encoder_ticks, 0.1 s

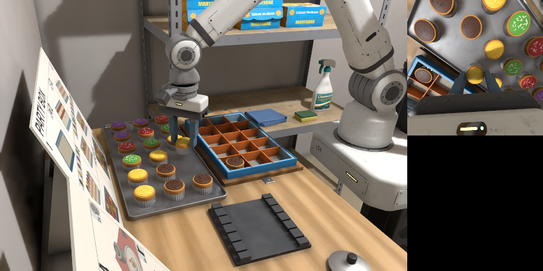R joints 2 30 101 0 49 -53, 595 -16 841, -1 0 -100, 78 -63 0, 42. Torso joints 381. Base. Camera 760 723 1250, -25 -85 -46, -96 27 2
2067,2389,3198,2044,2608,1449,42,381,0,0,2048

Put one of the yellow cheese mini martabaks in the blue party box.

2062,2339,3234,2044,2622,1454,41,381,0,0,2048
